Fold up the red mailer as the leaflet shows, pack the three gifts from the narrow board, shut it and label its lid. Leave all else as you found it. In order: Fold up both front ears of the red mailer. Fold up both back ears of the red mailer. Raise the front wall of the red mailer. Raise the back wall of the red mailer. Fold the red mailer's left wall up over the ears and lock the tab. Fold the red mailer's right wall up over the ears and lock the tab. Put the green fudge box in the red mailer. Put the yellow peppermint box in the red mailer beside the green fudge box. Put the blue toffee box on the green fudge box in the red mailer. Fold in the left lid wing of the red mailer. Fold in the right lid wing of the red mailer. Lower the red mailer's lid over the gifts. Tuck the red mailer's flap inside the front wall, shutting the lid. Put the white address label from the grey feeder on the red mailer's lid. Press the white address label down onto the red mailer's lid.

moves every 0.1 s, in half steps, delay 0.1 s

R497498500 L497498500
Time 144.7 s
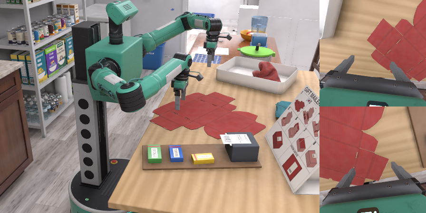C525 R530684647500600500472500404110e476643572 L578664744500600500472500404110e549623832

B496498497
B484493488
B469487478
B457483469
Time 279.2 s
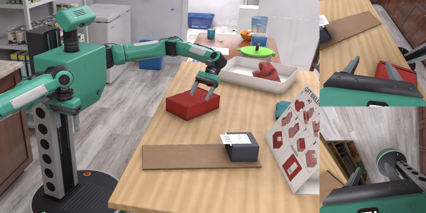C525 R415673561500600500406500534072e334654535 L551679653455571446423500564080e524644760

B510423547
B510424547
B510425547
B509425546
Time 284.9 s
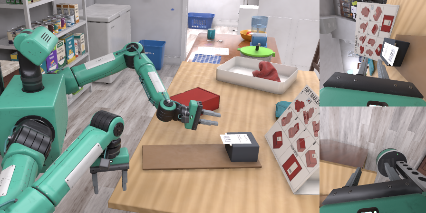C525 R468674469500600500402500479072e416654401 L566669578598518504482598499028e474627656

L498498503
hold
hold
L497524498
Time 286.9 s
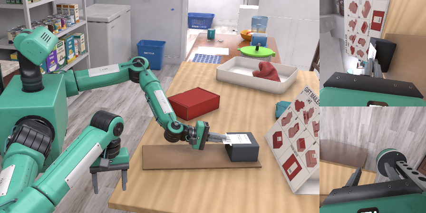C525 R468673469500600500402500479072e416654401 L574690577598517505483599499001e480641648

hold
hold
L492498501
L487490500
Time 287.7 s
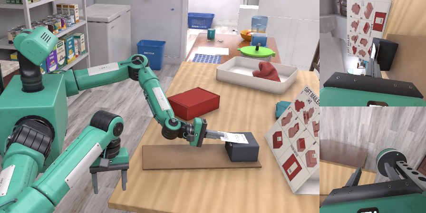C525 R468673469500600500402500479072e416654401 L571686576598517505483599499000e479639650

hold
hold
hold
hold
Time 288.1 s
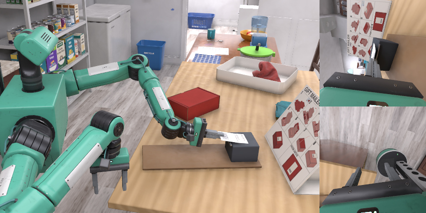C525 R468674469500600500402500479072e416654401 L571686576598517505483598499000e479639650

hold
L498498503
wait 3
L482458504500502500500e491472511
L466422511e479446530
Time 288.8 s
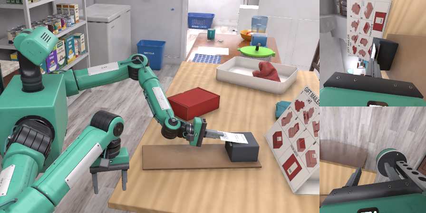C525 R468673469500600500402500479072e416654401 L571686577598517505483598499000e479639650

L456420540498508499500e466444560
L459448569500514500500
L469472592500518500500
L474488599500520500500e438496612
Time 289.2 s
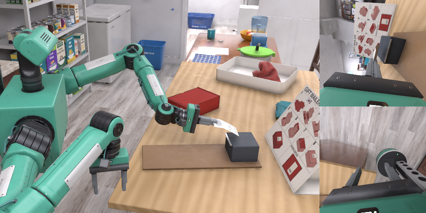C525 R468674469500600500402500479072e416654401 L563673584599517500483599500000e472628662

L475498600500522500500e431504608
L474500599500522500500e425512606
L473500600500520500500e420518600
L474498602498520499500e416520592
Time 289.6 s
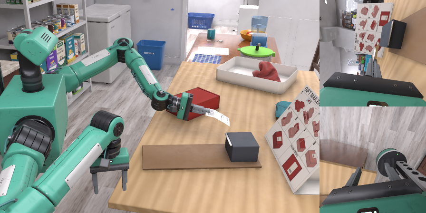C525 R468674469500600500402500479072e415654401 L558672604597517485483598503000e458629686

L475500600498520499500
L474500599500522500500
L474500599500522500500
L473498600500520500500
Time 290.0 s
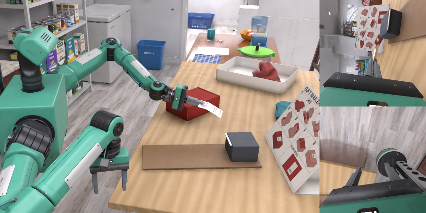C525 R468673469500600500402500479072e415654401 L553672625594517471484599505000e439634704

L473500600500520500500
L474498599500520500500
L475498597500522500500
L472498598500522500500
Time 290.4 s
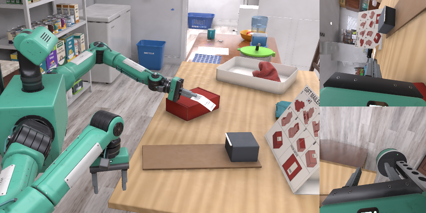C525 R468673469500600500402500479072e415654401 L548672646589517457484598507000e421643716

L471500599500520500500
L471498599498520499500
L474498599498522499500
L472498598498522499500
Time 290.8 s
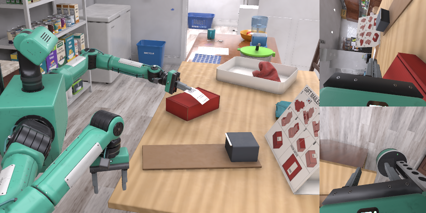C525 R468673469500600500402500479072e416654401 L543672667581517445486598510000e408653721

L473496596500520500500
L472498598500520500500
L472498598500520500500
L474500592500520500500
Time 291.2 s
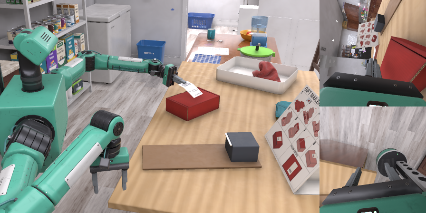C525 R468673470500600500402500479072e416654401 L537672688572517433487599511000e405656722

L483498558
L492498519500506500500
L498496496500502500500
hold
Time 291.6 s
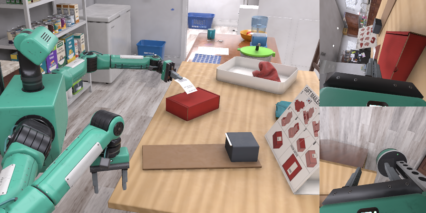C525 R468673470500600500402500479072e416654401 L534673702565517426488599512000e407657721

L501500496
L512508484
L525516471
L532520462
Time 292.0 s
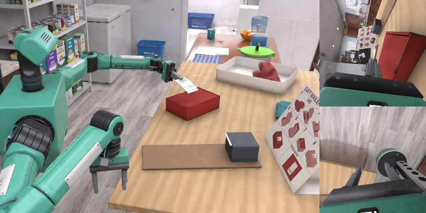C525 R468673470500600500402500479072e416654401 L535673700565517426488599512000e408657721

L531524463
L521532473
L511540486
L500540497
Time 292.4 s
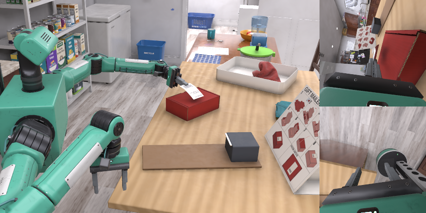C525 R468673469500600500402500479072e416654401 L541679693565517426488599513000e414659719

L492536504
L488534509
L489530507
L494516505
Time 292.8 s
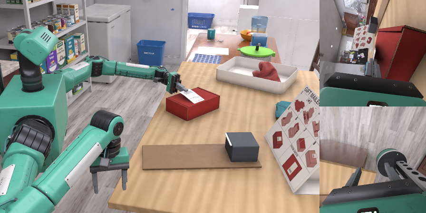C525 R468673470500600500402500479072e416654401 L541688693565517426488599513000e414663719

L496504502500500500510
L498496499500500500507
L498494499501500498510
L498492499
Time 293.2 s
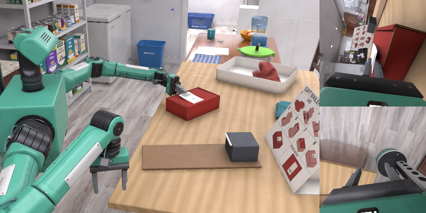C525 R468673469500600500402500479072e416654401 L540690694565517426488599512004e414663719

L496492502e507490501
L487494513e496490502
L476494524
L470496532
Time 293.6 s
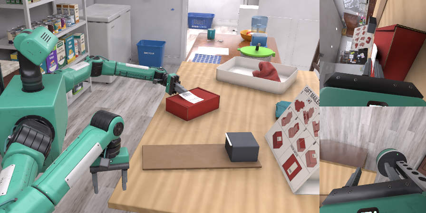C525 R468673469500600500402500479072e416654401 L540689695565517426489599513010e414662719

L472496529
L481498518
hold
hold
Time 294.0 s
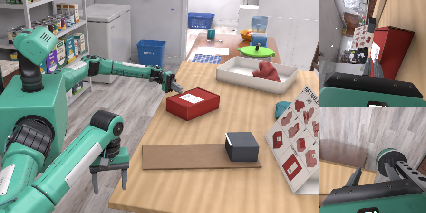C525 R468673470500600500402500479072e416654401 L535689701566517426489599513010e409662720

hold
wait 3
L500496497
hold
hold
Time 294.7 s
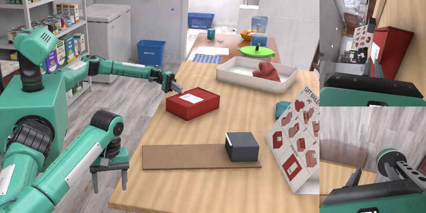C525 R468673470500600500402500479072e416654401 L535689701565517426489599513010e409662720

hold
L491470508505500506500
L486446515511500511505
L494450508521500516500
